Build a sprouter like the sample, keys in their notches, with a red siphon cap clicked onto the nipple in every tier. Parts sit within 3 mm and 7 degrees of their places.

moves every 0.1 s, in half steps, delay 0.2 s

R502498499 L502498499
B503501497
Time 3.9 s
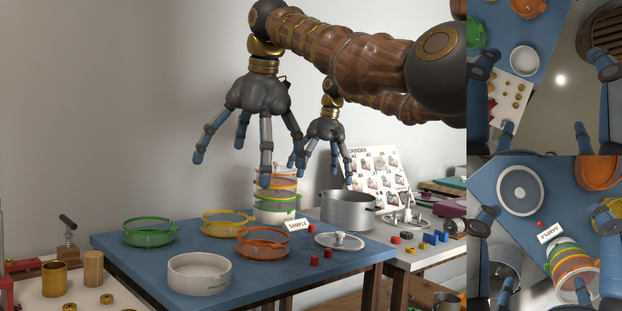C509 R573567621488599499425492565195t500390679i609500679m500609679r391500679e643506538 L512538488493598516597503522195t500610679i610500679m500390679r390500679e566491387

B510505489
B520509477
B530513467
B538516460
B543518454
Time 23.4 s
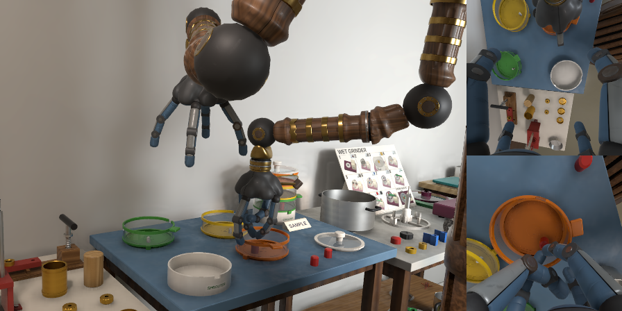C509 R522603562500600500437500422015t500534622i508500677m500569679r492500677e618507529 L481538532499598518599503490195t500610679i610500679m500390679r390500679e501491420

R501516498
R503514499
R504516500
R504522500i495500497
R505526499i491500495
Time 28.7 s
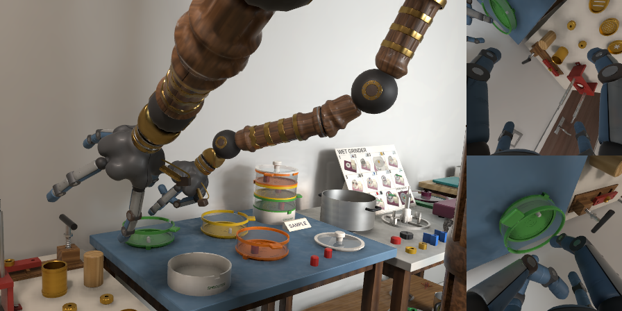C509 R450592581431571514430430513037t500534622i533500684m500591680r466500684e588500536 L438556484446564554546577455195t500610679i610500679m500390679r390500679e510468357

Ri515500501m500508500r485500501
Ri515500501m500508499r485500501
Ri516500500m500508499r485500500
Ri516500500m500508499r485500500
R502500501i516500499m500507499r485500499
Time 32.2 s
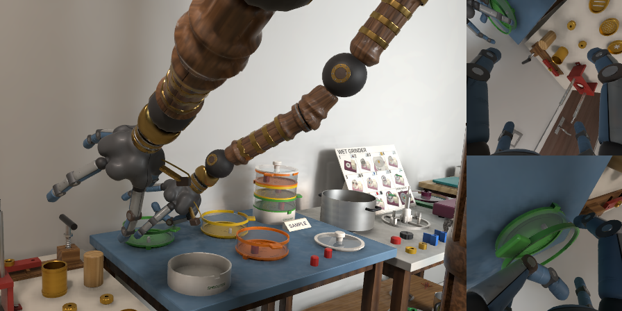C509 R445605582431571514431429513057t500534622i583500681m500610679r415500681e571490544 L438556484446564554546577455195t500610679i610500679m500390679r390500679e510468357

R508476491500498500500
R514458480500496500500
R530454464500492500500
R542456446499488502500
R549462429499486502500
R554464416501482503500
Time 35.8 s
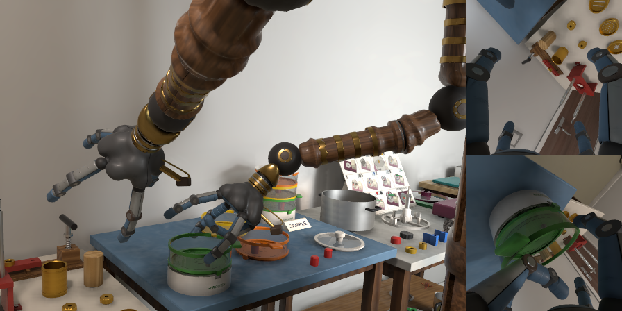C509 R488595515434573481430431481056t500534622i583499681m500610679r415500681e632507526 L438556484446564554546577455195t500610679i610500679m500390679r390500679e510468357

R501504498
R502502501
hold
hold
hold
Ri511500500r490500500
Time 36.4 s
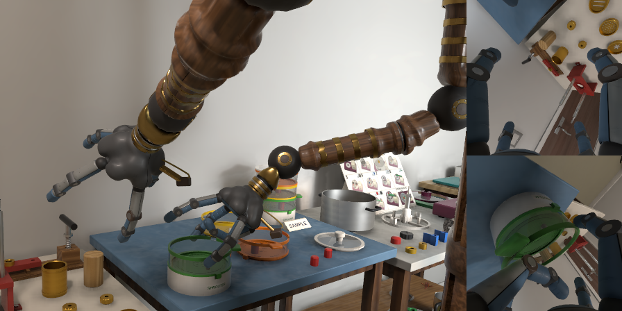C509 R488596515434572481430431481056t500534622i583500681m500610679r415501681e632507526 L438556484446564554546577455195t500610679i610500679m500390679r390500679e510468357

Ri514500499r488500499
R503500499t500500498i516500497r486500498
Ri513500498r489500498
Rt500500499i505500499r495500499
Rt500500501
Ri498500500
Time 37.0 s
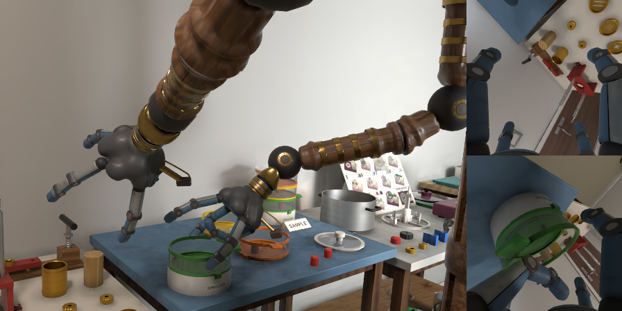C509 R488596515434572481430431481056t500534620i601500679m500610679r400501680e632507526 L438556484446564554546577455195t500610679i610500679m500390679r390500679e510468357

Rt500500501r501499499
hold
Rt500500499
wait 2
R505474503501502498500t500500501 L502498492
R515452506502506497500 L501498479500502500500
R542448523503520488500 L500496468500504500500
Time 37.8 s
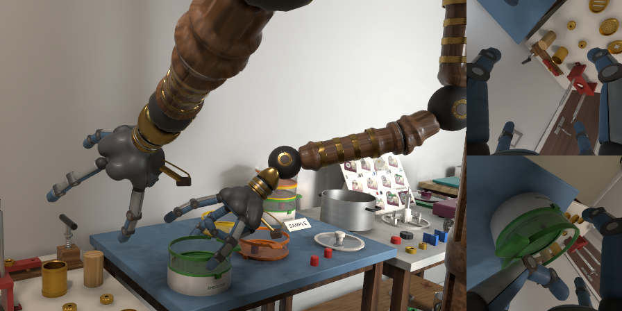C509 R488596515434573481430431481056t500534621i600500679m500610679r401500679e633507526 L438556484446564554546577455195t500610679i610500679m500390679r390500679e510468357

R573458538504534477500 L500494461499506502500
R589472550504544470500t500500499e548494494 L499494458500506500500
R595488556500548468500 L499496458500506500500
R596496557499548467500 L498496460500506500500
R597500560495548465500t500500501 L496496460500506500500
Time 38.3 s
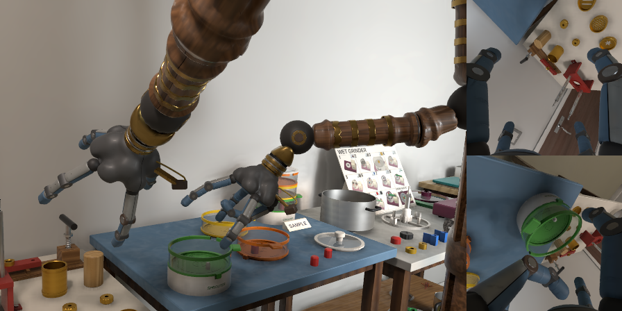C509 R504585525446584500416446501056t500534621i600500679m500610679r401500679e646506524 L437555474448564557544577453195t500610679i610500679m500390679r390500679e510460350

R597502560493550465500 L497496459500504500500
R597506560490548466500 L499496458500504500500
R597512560486548469500 L499496458500506500500
R599516561483548469500t500500499 L499496458500506500500
R599518561481548470500 L499496458500506500500
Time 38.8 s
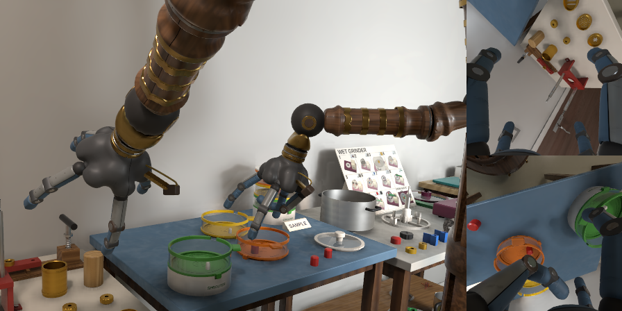C509 R531586541477597510414474543056t500534622i600500679m500610679r401500679e650504520 L436554463451564559541577451195t500610679i610500679m500390679r390500679e511452343

R598518562480548472500 L498496460500506500500
R596520561476548474500t500500501 L497494459500506500500
R597524560474546478500 L497494459500506500500
R590532556474542480500 L499496462
R578536549479538485500 L500496465499504502500
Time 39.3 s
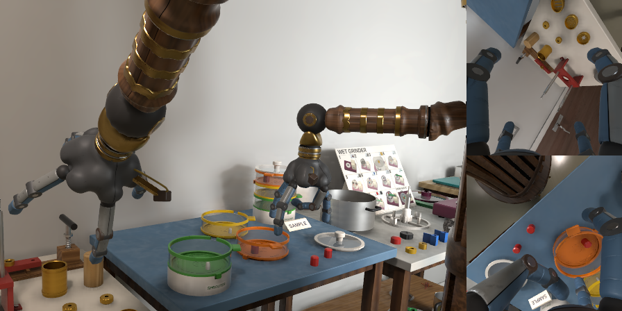C509 R558591557503600495440506579056t500535621i600500679m500610679r401500679e649505517 L435553451454564562539577449195t500610679i610500679m500390679r390500679e511444338

R556530535485526491500t500500499 L501496475
R536520521490516494500 L502498485500502500500
R517510510 L502498492
R507504504t500500501
R502500501500500500500
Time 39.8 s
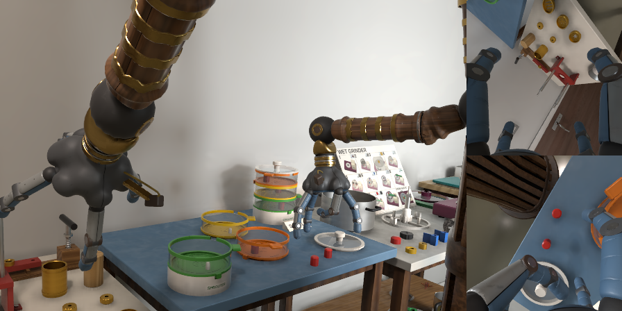C509 R574599566509597477463525590056t500534621i600500679m500610679r401500679e645505518 L434553444456564563537577448195t500610679i610500679m500390679r390500679e512441336

hold
hold
Rt500500499
L504498500
R502500501 L506498501
hold
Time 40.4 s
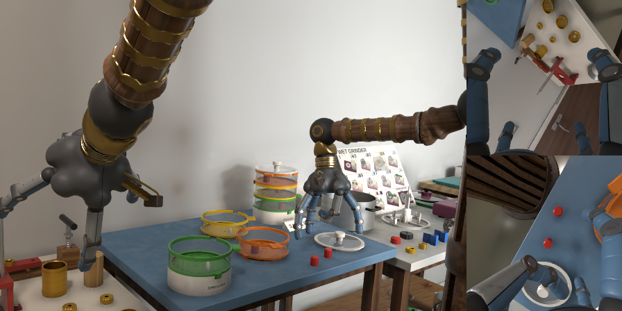C509 R574599566509597477464525590056t500535621i600500679m500610679r401500679e645505518 L434553444456564563537577448195t500610679i610500679m500390679r390500679e512441336

Rt500500501
hold
hold
Rt500500499i484500502m500494501r520500503
Ri478500503m500478506r522500503
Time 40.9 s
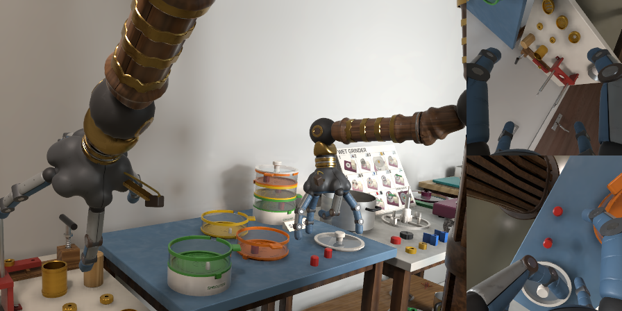C509 R574599566509597477464525590056t500534622i600500679m500610679r401500679e645505518 L434553444456564563537577448195t500610679i610500679m500390679r390500679e512441336

Ri478500503m500478506r522500503
Rt500500501i478500501m500478505r520500501
Ri479500500m500478503r519500500
Ri481500500m500478502r518500500
Ri483500499m500478500r516500499
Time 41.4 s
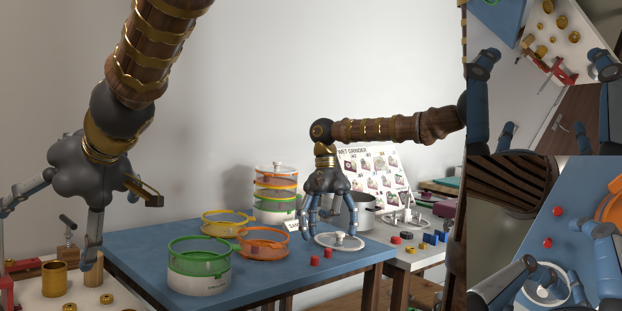C509 R574599566509597477464525590023t500535622i564500682m500577686r436500682e645505518 L434553444456564563537577448195t500610679i610500679m500390679r390500679e512441336

Rt500500499i484500499m500478499r515500500
Rt500499498i485500499m500478498r515500499
Ri485500498m500478496r515500498
Ri485500498m500479495r515500498
Ri488500497m500481494r513500497
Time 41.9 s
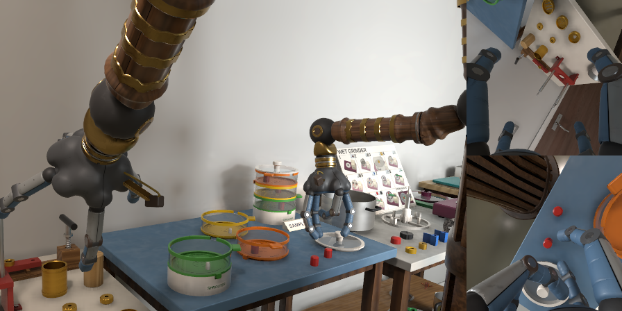C509 R574599566509597477464525590000t500534620i542500681m500546685r457500681e645505518 L434553444456564563537577448195t500610679i610500679m500390679r390500679e512441336

R502502501i492500498m500488496r508500498
R502510501t500501501
R503520499
R503530499502500501500
R503536499t500500501
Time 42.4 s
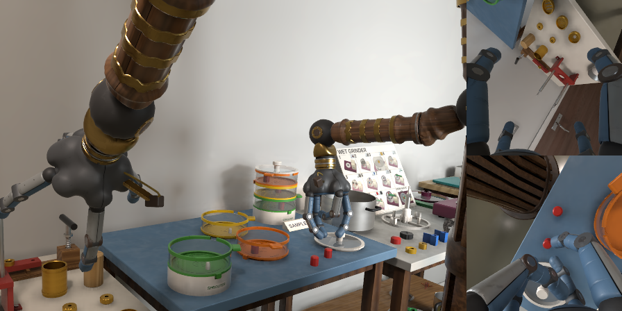C509 R574601566509597477464525590000t500534621i530500679m500528679r470500679e645505518 L434553444456564563537577448195t500610679i610500679m500390679r390500679e512441336

R503538499
R504536500
R504528500
R502518501
hold
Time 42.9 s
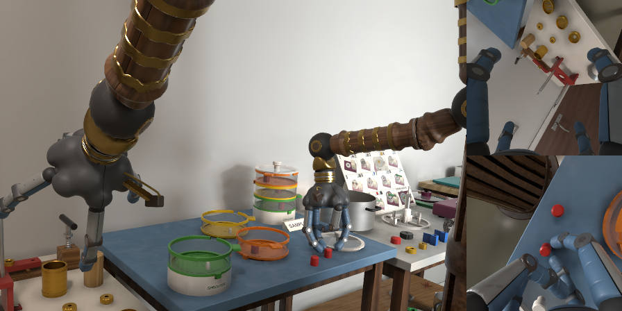C509 R574611566509597478464524590000t500534622i530500679m500527679r470500679e642506519 L434553444456564563537577448195t500610679i610500679m500390679r390500679e512441336

hold
hold
hold
Ri491500500r509500500
hold
Ri491500500r509500500
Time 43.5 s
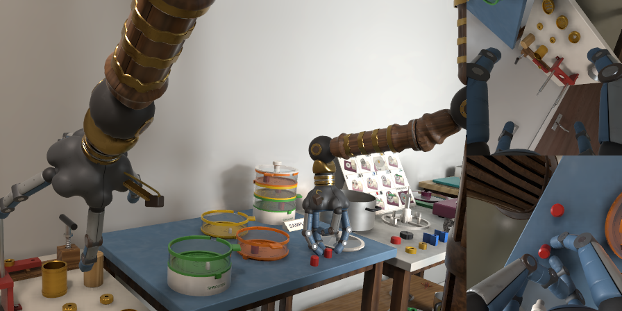C509 R574612566509597478463524590000t500534622i528500679m500527679r471500679e642506519 L434553444456564563537577448195t500610679i610500679m500390679r390500679e512441336

Ri491500500r509500500
Rr507500500
Ri494500500r506500500
Ri491501498r510501498
Ri488501496r513501496
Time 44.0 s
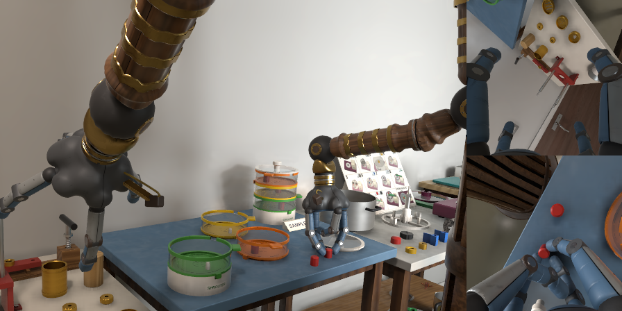C509 R574612566509597478463524590000t500534622i519500681m500527679r481500681e642506519 L434553444456564563537577448195t500610679i610500679m500390679r390500679e512441336

Ri485502493r516501493
Ri484502491r518502490
R503504499i486501492r516502491
Rr515502492
R500498500
R498478496
R487456490500498500500
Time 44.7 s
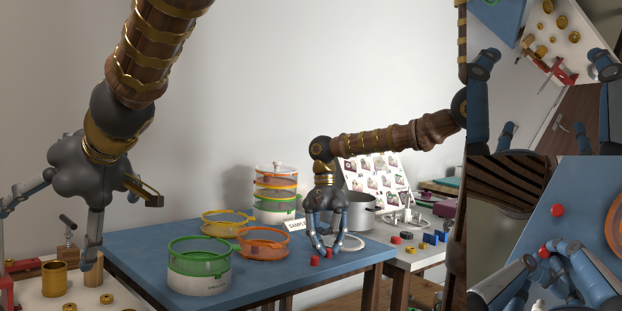C509 R574612566509597478464524590000t500534622i518500681m500527679r482501681e642506519 L434553444456564563537577448195t500610679i610500679m500390679r390500679e512441336

R462440473500496500500
R437436453500494500500
R419446440498492499500
R412458436498492499500
R408466436498492499500
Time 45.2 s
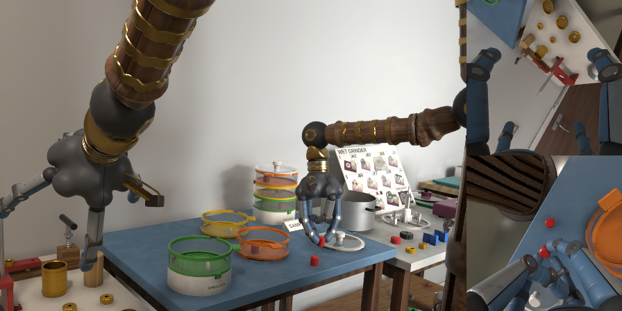C509 R563598558509597479460523589000t500534622i518501681m500527679r482502681e641506520 L435553444456564563537577448195t500610679i610500679m500390679r390500679e512441336

R408470436498492499500
R408470436499492502500
R408468436499492502500
R410468435499492502500
R409468434499492502500
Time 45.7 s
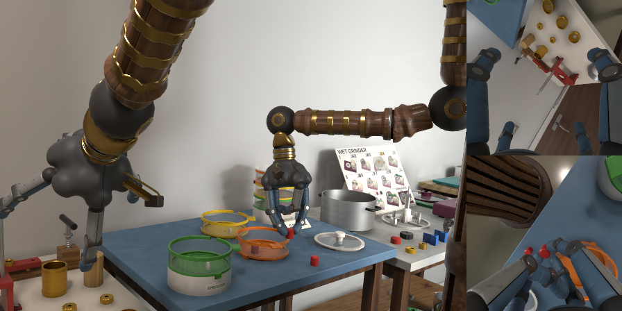C509 R537589541512597480454524585000t500534622i518501681m500527679r482502681e626507525 L434553444456564563537577448195t500610679i610500679m500390679r390500679e512441336

R409472434497492501500
R408476436497492501500
R406484435499492502500
R407492433499492502500
R414502437499492502500
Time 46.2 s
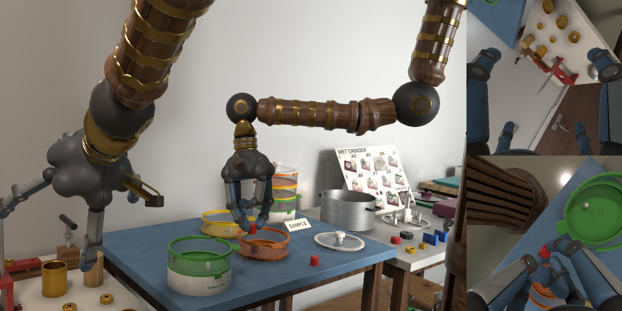C509 R511582522514597480447524581000t500534622i518501681m500527679r482502681e603504530 L434553444456564563537577448195t500610679i610500679m500390679r390500679e512441335

R424512448499492502500
R449520465
R475522483498498503500
R494516494
hold
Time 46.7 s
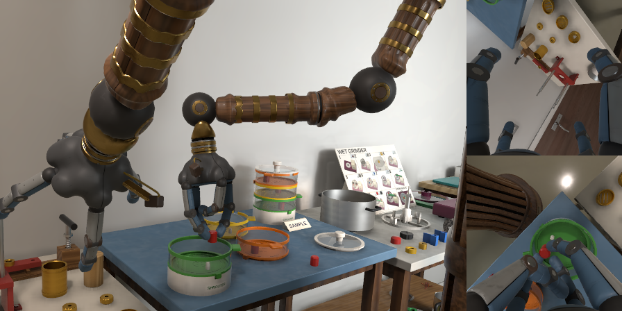C509 R491585509516597482442524578000t500534622i518501681m500527679r482502681e583498530 L434553444456564563537577448195t500610679i610500679m500390679r390500679e513441335

hold
hold
R503510499
R503522499
R503532499499500502500
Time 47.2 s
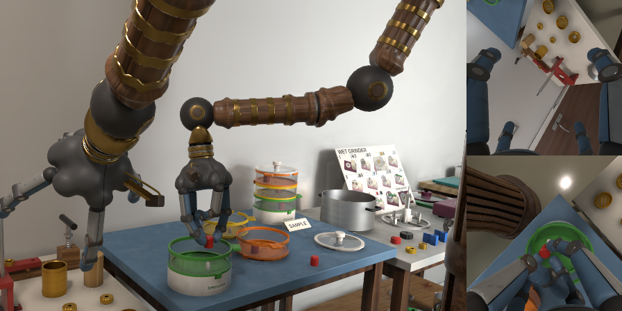C509 R491587508515597481442524578000t500534622i518501681m500527679r482502681e583498530 L435553444456564563537577448195t500610679i610500679m500390679r390500679e513441335

R504536500
R504532500
R502524501
R502518501
R504516500
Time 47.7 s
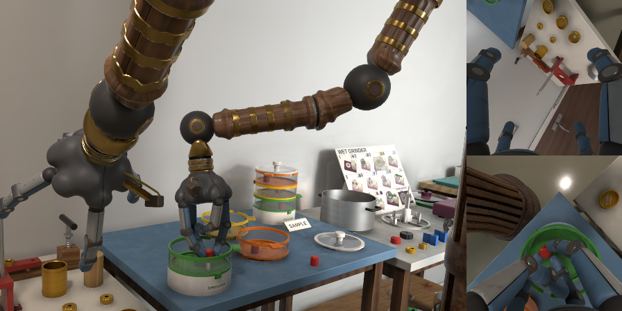C509 R491596508515597480442524577000t500534622i518501681m500527679r482502681e581497530 L434553444456564563537577448195t500610679i610500679m500390679r390500679e513441335

R503514499
R502508501
R502502501
hold
hold
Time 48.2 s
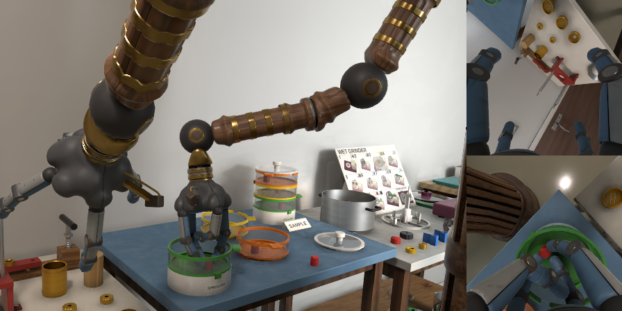C509 R491600508514597481442524578000t500534622i518501681m500527679r482502681e579496530 L434553444456564563537577448195t500610679i610500679m500390679r390500679e513441335

hold
Ri509500501r491500501
hold
Ri509500500r491500500
hold
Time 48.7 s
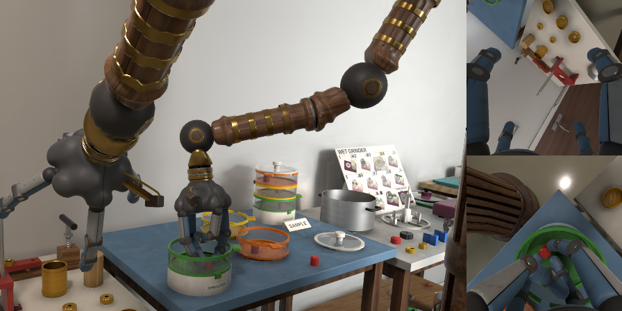C509 R491600508514597481442524578000t500534622i523501681m500527679r477502681e579496530 L434553444456564563537577448195t500610679i610500679m500390679r390500679e513441335

Ri501499499r498499499
Ri500499499r500498499
Ri500499498r500499498
hold
Rr499500499
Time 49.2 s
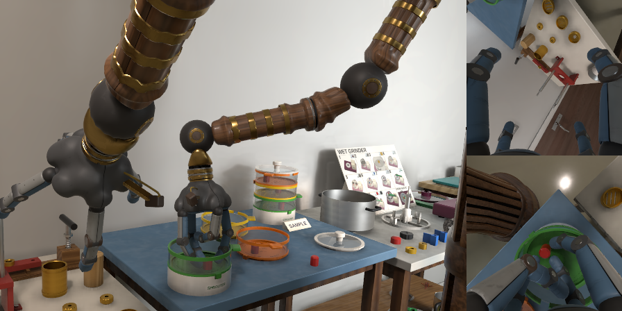C509 R491600508514597481442524578000t500534622i527500680m500527679r474500680e579496530 L434553444456564563537577448195t500610679i610500679m500390679r390500679e513441335

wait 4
R504498500
hold
hold
hold
R503498499
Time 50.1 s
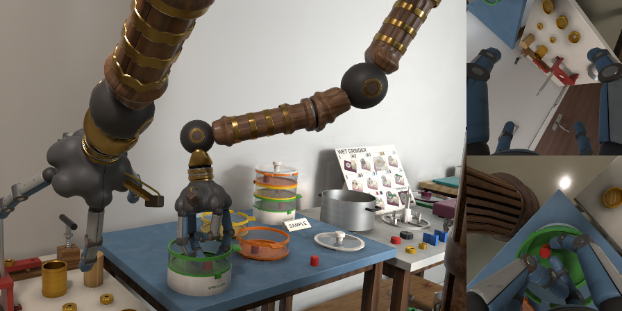C509 R491600508514597481442524578000t500534622i527500679m500527679r473501679e580497530 L434553444456564563537577448195t500610679i610500679m500390679r390500679e513441335

R503496499502500501500
R504486498513500510500
R508476495524500519500
R509474493526500520500
R508480495522500518500
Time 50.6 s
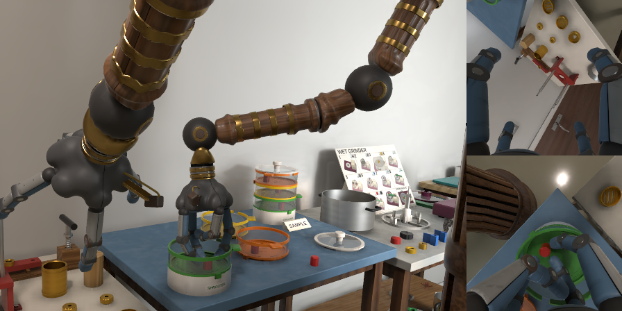C509 R491597508506599492440510579000t500534622i527500679m500527679r473501679e586499529 L434553444456564563537577448195t500610679i610500679m500390679r390500679e513441335

R504488498513500510500
R502496501505500503500
R499498502
hold
Ri491500500r509499500
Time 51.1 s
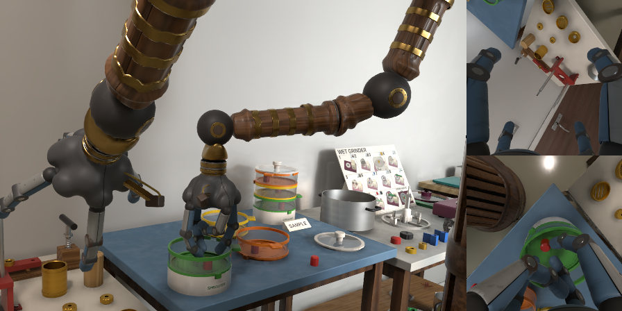C509 R491595507500600500440500580000t500534622i527500679m500527679r473501679e592502527 L434553444456564563537577448195t500610679i610500679m500390679r390500679e512441336

hold
Ri491500500r509500500
Ri490500498r510500498
Ri488500497r512500497
Ri487500496r513500496 L502498501
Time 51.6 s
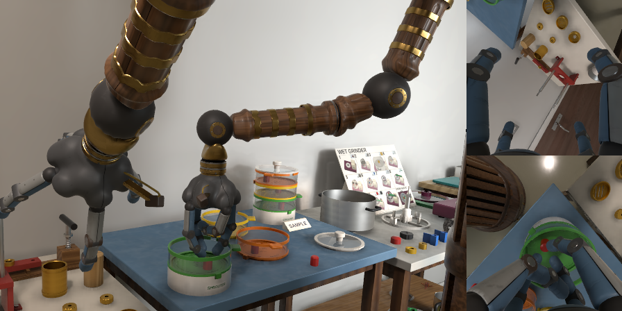C509 R491595507500600500440500580000t500534622i517500679m500527679r483500679e592502527 L435553444456564563537577448195t500610679i610500679m500390679r390500679e513441335

Ri490500496r510500496
hold
hold
hold
R502508501
R501518503
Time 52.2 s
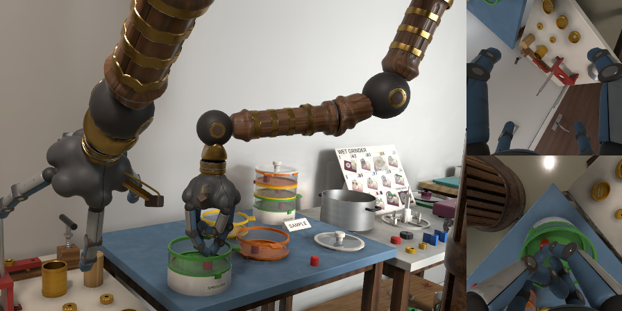C509 R491595507500600500440500580000t500534622i508500677m500527679r492500677e592502527 L434553444456564563537577448195t500610679i610500679m500390679r390500679e512441335

R501518503
R503518502
R504524500
R504528500r509502496
R506532501i494502497r512503494
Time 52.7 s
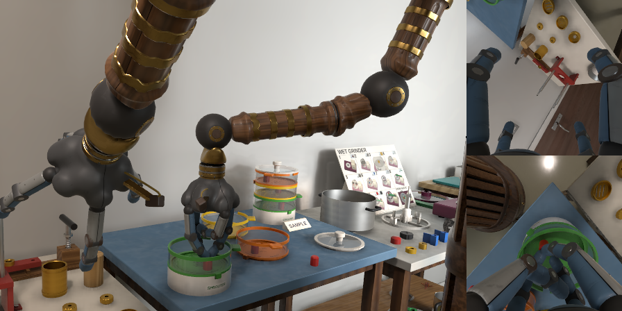C509 R491597508499600500440500580000t500534622i507499676m500527679r492499676e590501527 L435553444456564563537577448195t500610679i610500679m500390679r390500679e512441336

R506534501i490503495r514504493
R507534500i491503496
R509532501i494502498r507502497
R508524502i496502499r505501498
R508516502r504501499
R508508502
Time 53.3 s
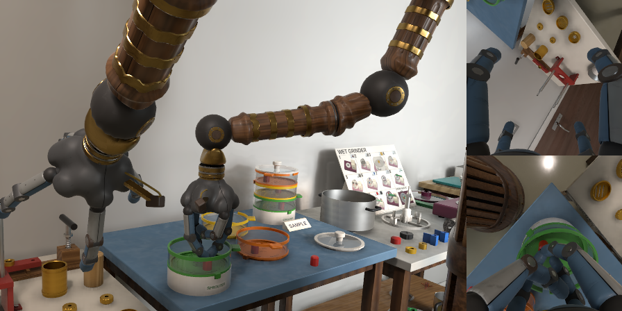C509 R490597508499600500440500580000t500534622i507499675m500527679r494499675e590501527 L435553444456564563537577448195t500610679i610500679m500390679r390500679e512441336

R509502501
R509496501i496501498r504500498
R506492501
hold
hold
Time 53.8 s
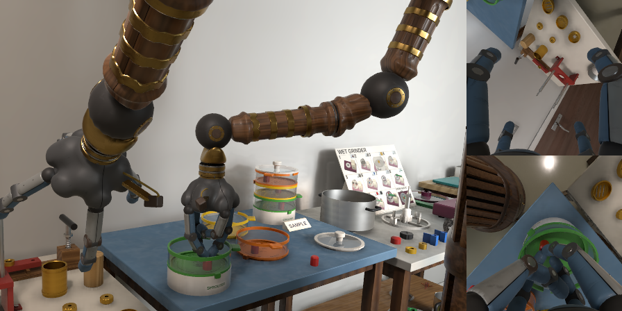C509 R491596508500600500440500580000t500534622i508500677m500527679r492500677e592502527 L434553444456564563537577448195t500610679i610500679m500390679r390500679e512441335

hold
R503498499
R502494501
R504472505
R505450515503500502500
R511448553510498506500
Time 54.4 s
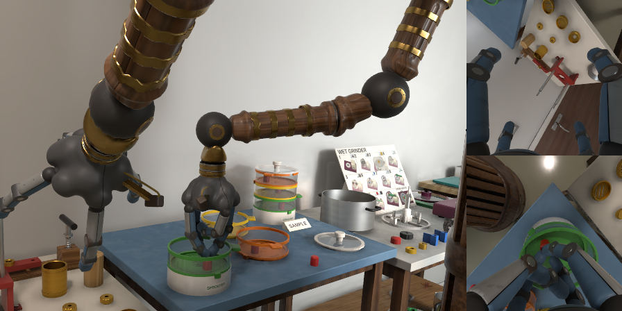C509 R491595508500600500440500580000t500534622i508500677m500527679r492500677e592502527 L434553444456564563537577448195t500610679i610500679m500390679r390500679e512441335

R518456592516496512500
R521470614520496517500
R521484622524496519500
R523492623525496517500
R522492624525496517500
